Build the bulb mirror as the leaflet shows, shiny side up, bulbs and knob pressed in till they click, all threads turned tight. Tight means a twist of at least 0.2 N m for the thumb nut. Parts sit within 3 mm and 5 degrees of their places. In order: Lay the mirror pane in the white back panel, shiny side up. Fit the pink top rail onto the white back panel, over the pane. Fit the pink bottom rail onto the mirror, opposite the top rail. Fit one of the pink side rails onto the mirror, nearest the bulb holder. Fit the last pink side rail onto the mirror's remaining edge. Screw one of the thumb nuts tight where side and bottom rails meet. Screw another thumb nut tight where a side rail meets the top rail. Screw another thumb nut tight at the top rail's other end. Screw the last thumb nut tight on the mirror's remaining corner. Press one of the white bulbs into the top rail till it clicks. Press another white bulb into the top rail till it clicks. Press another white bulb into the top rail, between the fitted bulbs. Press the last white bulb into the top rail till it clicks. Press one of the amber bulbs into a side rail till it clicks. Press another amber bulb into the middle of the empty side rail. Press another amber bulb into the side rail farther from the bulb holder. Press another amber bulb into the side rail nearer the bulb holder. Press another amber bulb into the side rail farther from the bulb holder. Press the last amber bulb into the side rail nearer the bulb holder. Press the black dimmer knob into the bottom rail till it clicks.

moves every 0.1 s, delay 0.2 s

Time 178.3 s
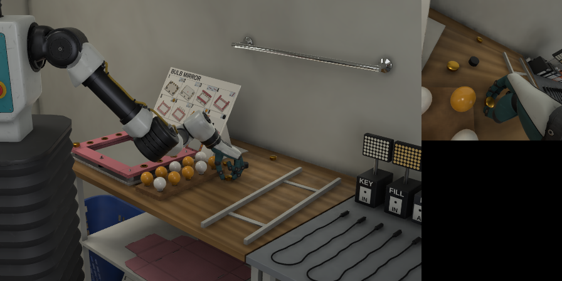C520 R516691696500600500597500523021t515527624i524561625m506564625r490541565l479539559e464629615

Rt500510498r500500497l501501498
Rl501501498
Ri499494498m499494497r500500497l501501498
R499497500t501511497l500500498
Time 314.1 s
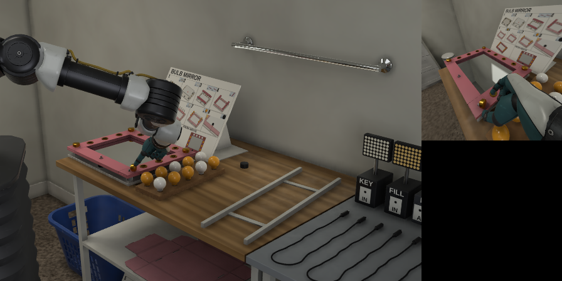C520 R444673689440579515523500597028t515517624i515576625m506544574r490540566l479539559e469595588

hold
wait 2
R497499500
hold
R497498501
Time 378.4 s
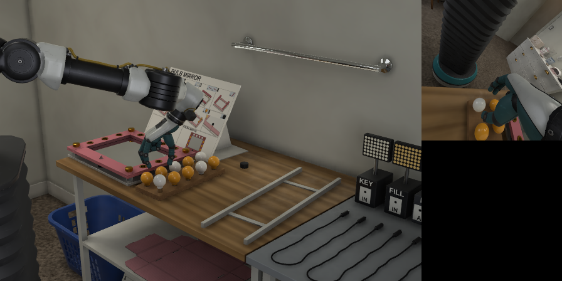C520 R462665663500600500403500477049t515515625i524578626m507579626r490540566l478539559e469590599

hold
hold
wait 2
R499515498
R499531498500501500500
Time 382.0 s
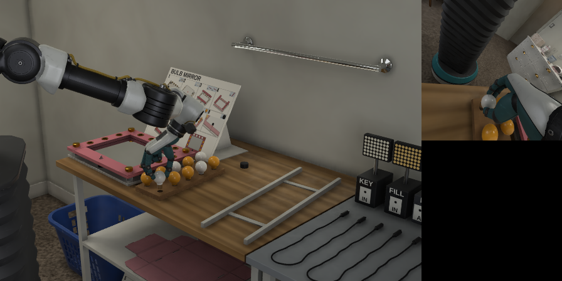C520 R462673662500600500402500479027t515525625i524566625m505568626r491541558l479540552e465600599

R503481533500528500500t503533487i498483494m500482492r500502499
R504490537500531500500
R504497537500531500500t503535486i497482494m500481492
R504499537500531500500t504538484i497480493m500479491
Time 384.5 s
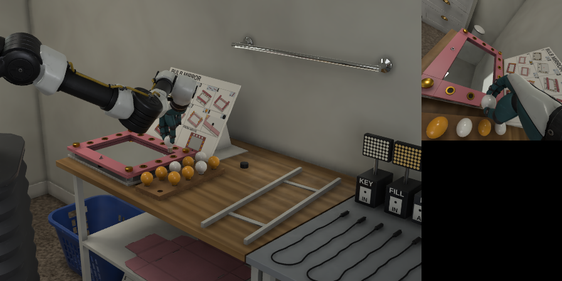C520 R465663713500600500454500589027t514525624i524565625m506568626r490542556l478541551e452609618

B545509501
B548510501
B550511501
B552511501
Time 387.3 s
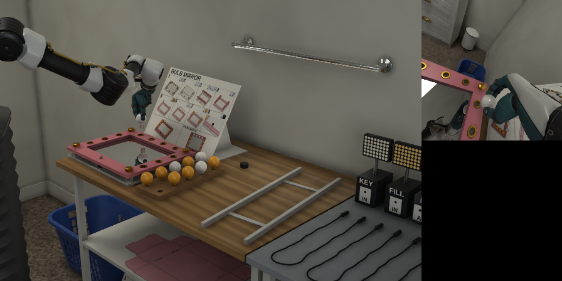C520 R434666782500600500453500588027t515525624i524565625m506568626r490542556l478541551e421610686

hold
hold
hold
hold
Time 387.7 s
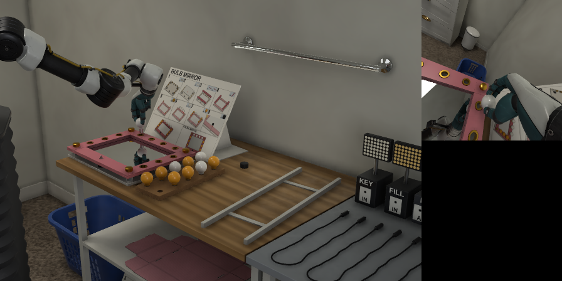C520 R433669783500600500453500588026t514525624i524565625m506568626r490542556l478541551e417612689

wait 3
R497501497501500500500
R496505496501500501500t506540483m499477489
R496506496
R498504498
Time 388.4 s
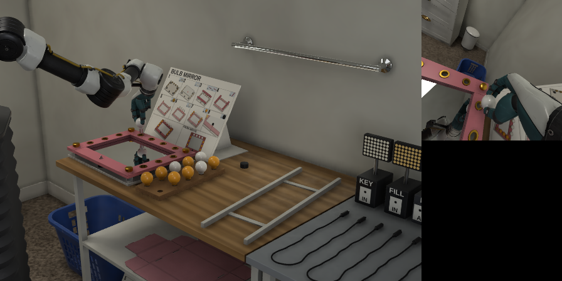C520 R432670783500600500453500588026t514525624i524565625m506568626r490542556l478541551e418613688

hold
R499499499
hold
hold
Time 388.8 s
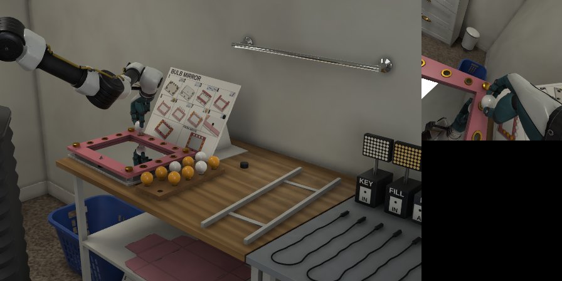C520 R432672783499600500453499588026t515525624i524565625m504567626r490542556l478541551e417613688

hold
R499503499
R498508499
R498510499
R499508499
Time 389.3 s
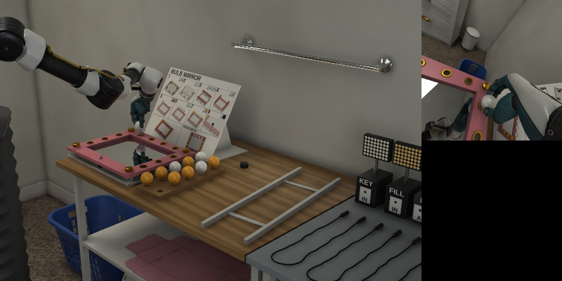C520 R432673783499600500453499588026t515525624i524565625m504567626r490542556l478541551e416614689

R498510499
R498512499
R498513499
R498510499t505541482i497481493m501480491
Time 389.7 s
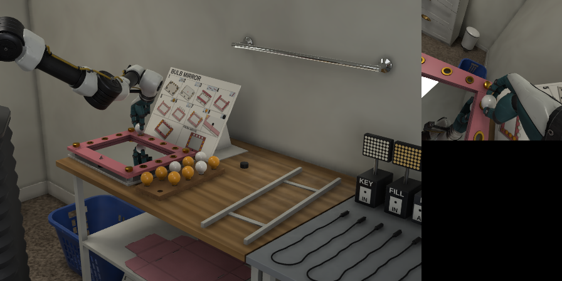C520 R432675783500600501453499588026t515524624i524564625m504567626r490542556l478541551e415614690

R498503499
R498496499
R498495499
R497495499
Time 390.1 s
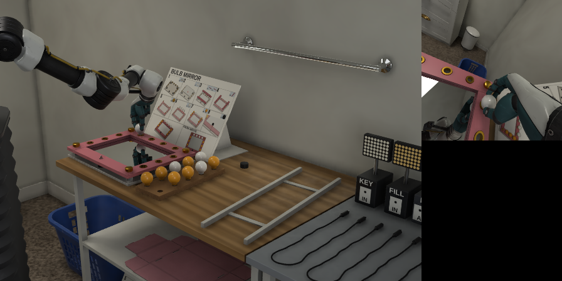C520 R432674783500600501453499588026t515524624i525564625m505567626r490542556l478541551e416614689

R497495499
hold
hold
Rt502522494i498491497m500489496
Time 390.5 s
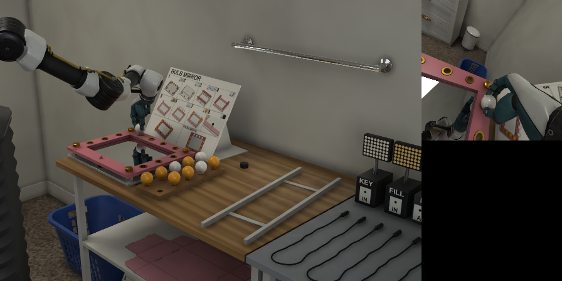C520 R432674783499600500453499588026t515524624i525564625m505567626r490542556l478541551e416614688

Rt501500500i500500501m500499500
Rt500498500i500502500m500502500
Rt500496500i500504500m500505500
Rt500492499i500511499m500511499r500499502l500499501
Rt500489499i500513500m500511499r500497503l500499504
Rt500494500i499510501m501507500r500498506l500499503
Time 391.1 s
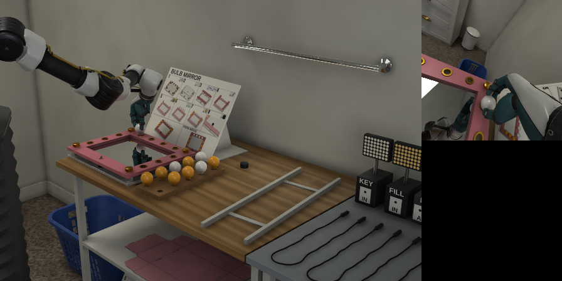C520 R432674783499600500453499588031t515521625i525566625m505569626r490542556l478541551e416614688

Rt500499500m501502500r500499504l501499506
Ri499501500r500500503
Rr500500502
Rr500500502l500500502
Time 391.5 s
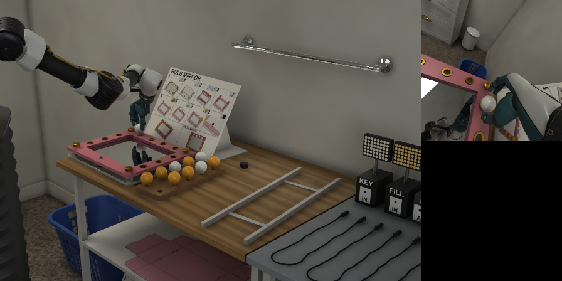C520 R432674783499600500453499588050t515513624i524579626m506579625r490540561l479540556e416614688

Rr500500502
Rr500500502
Rr500500502
Rr500500502
R499496499
R502487497
R507477495
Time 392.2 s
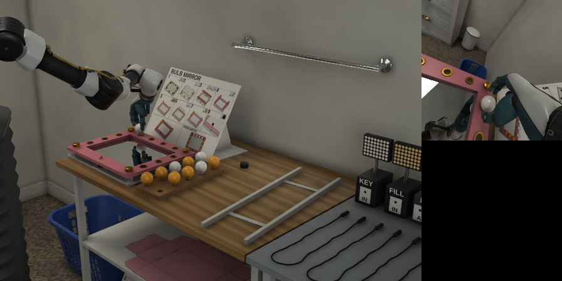C520 R432674783499600500453499588049t515514624i524578625m506579625r490540565l479540559e416614688

R516476490
R522482487
R516490490
R506495495
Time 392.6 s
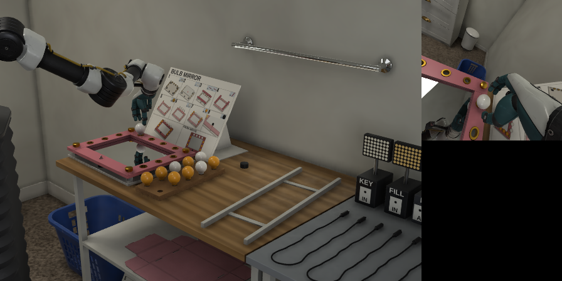C520 R435667781499600501453499588049t515514624i524578625m506579625r490540566l479540559e421610686

hold
R498498499500500499500
hold
R499498499
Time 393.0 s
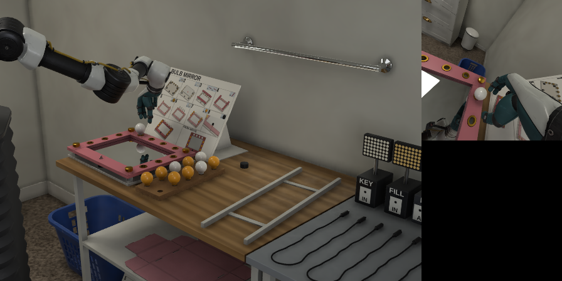C520 R440665779499600501453499588049t515514624i524578625m506579625r490540566l479540559e423608685

hold
B500500497
B500500487
B500500472
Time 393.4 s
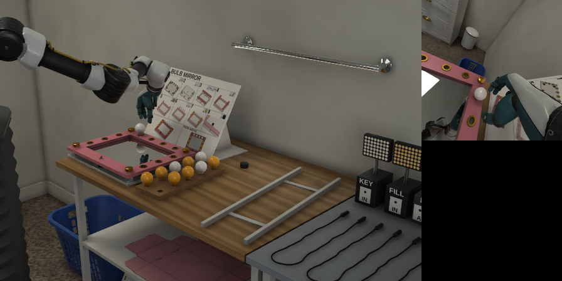C520 R440665779500600501453499588049t515514624i524578625m506579625r490540566l479540559e423608685

B500501457
B501501444
B501501436
B501501429
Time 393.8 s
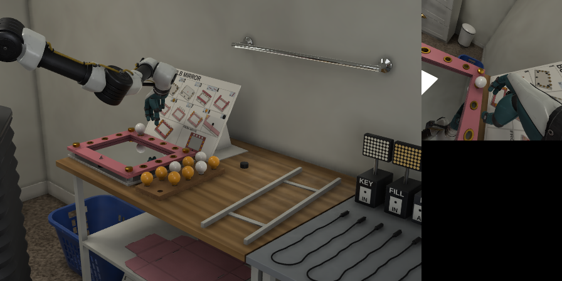C520 R450666770500600500460500592049t515514624i524578625m506579625r490540566l479540559e426608677

B500501425
B500501425
B501501430
B501501436
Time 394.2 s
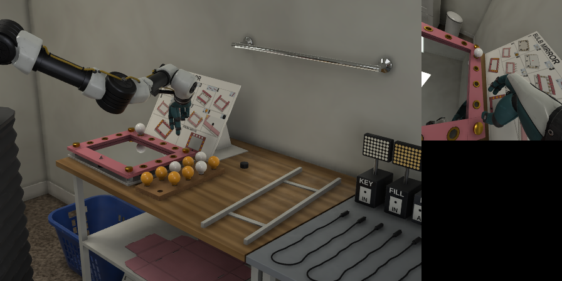C520 R473665740500600500479500598049t515514624i524578625m506579625r490540566l479540559e432608654

B500501445
B500501458
B500501473
B500500487
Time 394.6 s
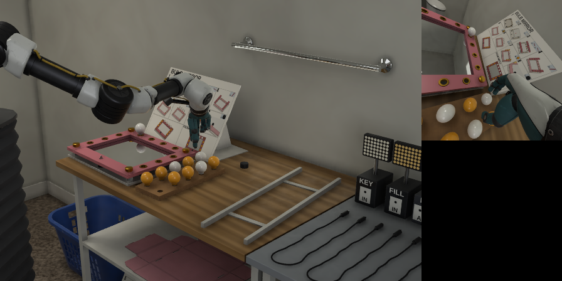C520 R490665706500600501499499600049t515514624i524578625m506579625r490540566l479540559e432608628

hold
hold
hold
hold
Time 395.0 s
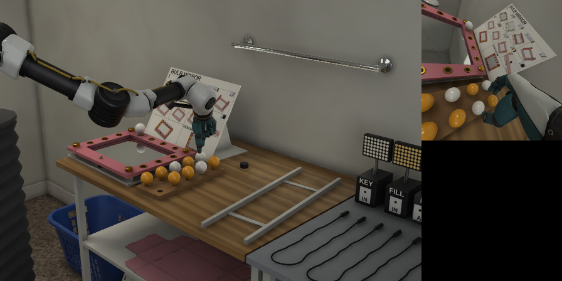C520 R493665699500600501503499600049t515514624i524578625m506579625r490540566l479540559e432608626

hold
hold
R498504499
R499509498
R499508498
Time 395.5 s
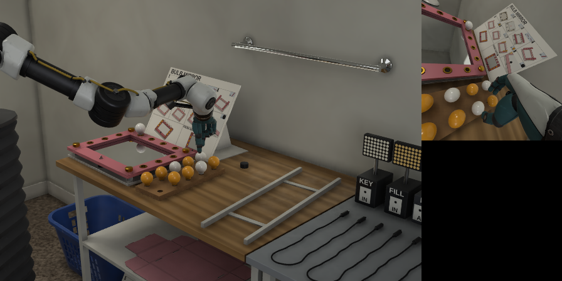C520 R493665700500600501503499600049t515514624i524578625m506579625r490540566l479540559e432608626

hold
hold
hold
hold
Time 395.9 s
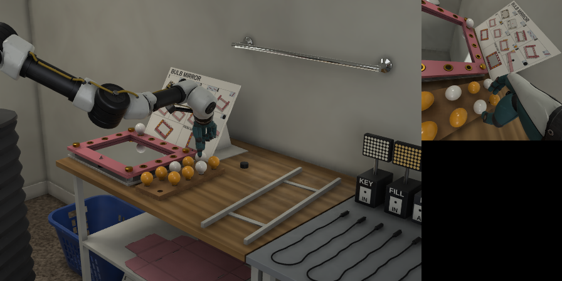C520 R493669699500600500503500600049t515514624i524578625m506579625r490540566l479540559e431609627

hold
hold
R499497499
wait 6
R498515498499501500500
R499530497
R498533498
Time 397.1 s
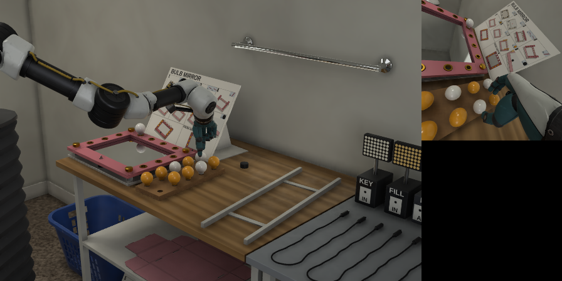C520 R493669699500600500503500600049t515514624i524578625m506579625r490540566l479540559e431609628

R499522499
R498511499
hold
hold
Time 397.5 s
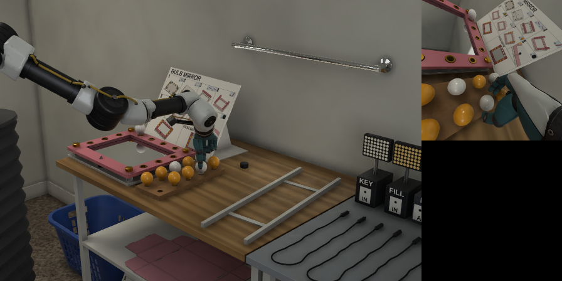C520 R493680698500600500504500600049t515514624i524578625m506579625r490540566l479540559e428613633

R498497499
hold
Rt500505500i500495500m500495500
hold
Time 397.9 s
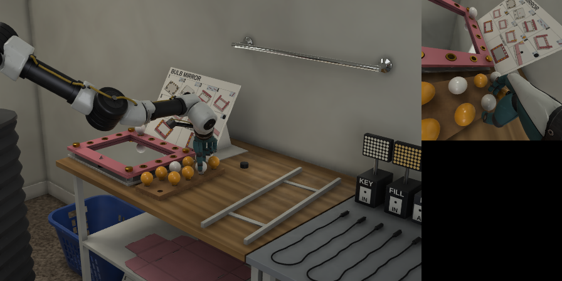C520 R493681698500600500504500600049t515514624i524578625m506579625r490540566l479540559e428613634

Rt500505500m500495500
Rt500504500i500495500m500495500
Rt500504500m500495500
Ri500496500m500495500
Rt500503500i500496500m500495500
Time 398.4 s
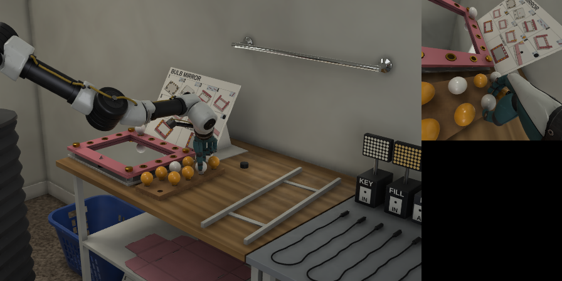C520 R493681698500600500504500600038t515520624i524573625m506573625r490540566l479540559e428613634

Rt500501500i500496500m500499500
Rt500499500i500496500
Rt500501500i499500500m500499499
Rt501516496i499494498m500491497r500500499l500500499
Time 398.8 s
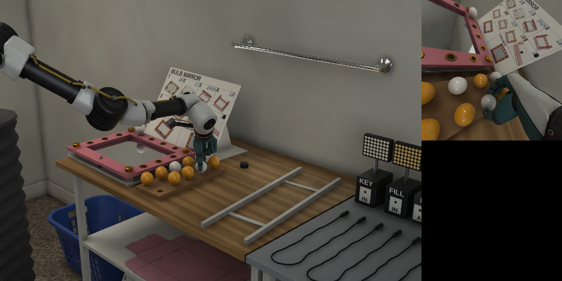C520 R493681698500600500504500600032t515521624i524568625m506569626r490540566l479540559e428613634

Rt503532490i498487496m499485494r500500497l500500497
Rt504541484i498481494m499480492
Rt504539485i498481494r500500497l501501497
Ri497480493m499479491r500500497l501501498
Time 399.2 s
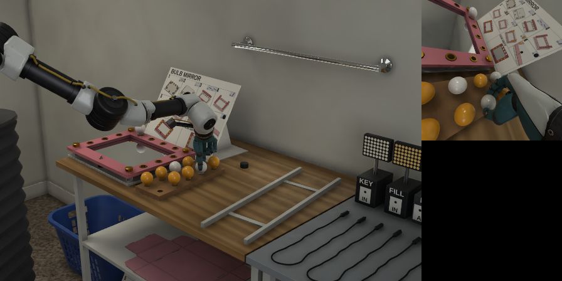C520 R493681698500600500504500600029t515523624i524567625m506568625r490540565l478540558e428613634

Rm499478490r500500497l501501498
Rt505538484i497481493r500500497l500500498
hold
Rr500501497l500500498
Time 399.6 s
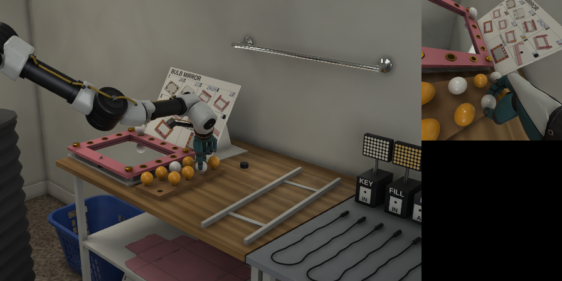C520 R493681698500600500504500600027t515525624i523566625m505567626r490540561l479541555e428613634

hold
R498493499
R498486499t504538484r499501498l500501498
R499473500
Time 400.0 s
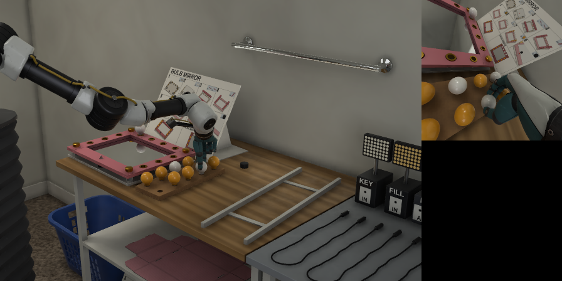C520 R493681698500600500504500600027t515525624i524565625m505568626r490541558l479541553e428613634

R497464502
R490460513r500502499
R481464526
R473476542
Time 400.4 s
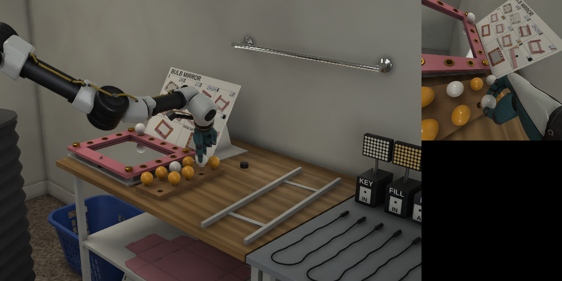C520 R493670699500600499504501600026t515525624i524565625m504568626r490541556l478542551e431609627

R467490553
R464497559
R463498560
R464498558
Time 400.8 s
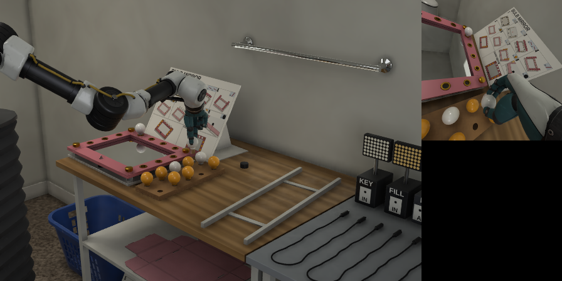C520 R482663716500600500504500600026t515525624i524565625m504568626r490543556l478542551e426616638

R464498557
R463498558
R465499555t503537484
R471506544
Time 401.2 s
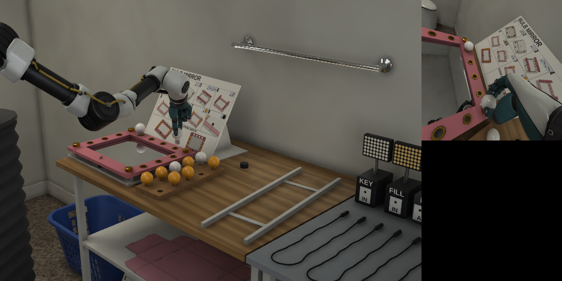C520 R469663737500600499504501600026t515525624i524565625m504568626r490543556l478542551e417620654

R479512531
R488513516
R495509506
R498504500
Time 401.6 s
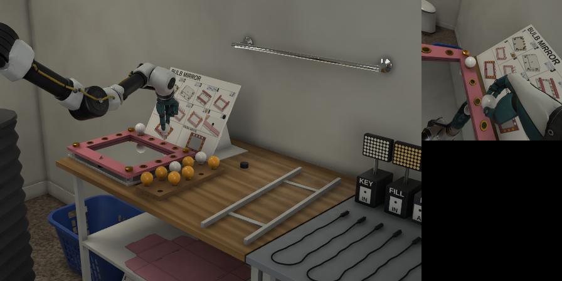C520 R458666756500600499504501600026t514525624i524565625m504568626r490543556l478542551e407619671

hold
R499498499
hold
hold
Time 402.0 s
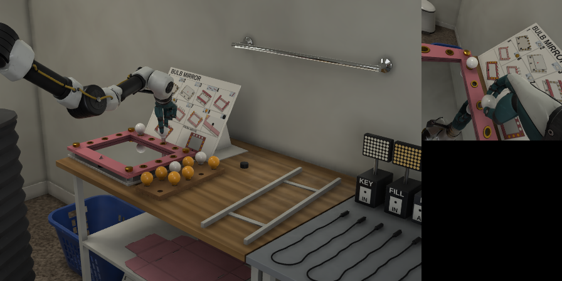C520 R457669757500600499504501600026t514525624i524565625m504568626r490543556l478542551e406619673

hold
hold
Rm501477489
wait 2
R498503499
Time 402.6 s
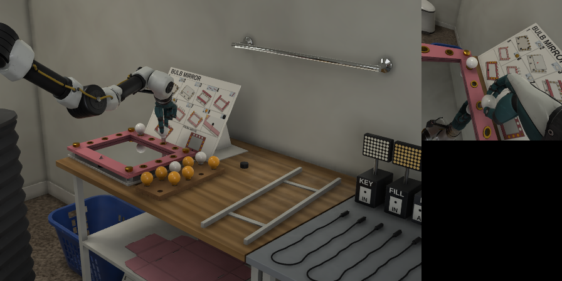C520 R457669757500600500504500600026t514525624i524565625m505568626r490543556l478542551e406619673

R497507498
R496506498
hold
hold
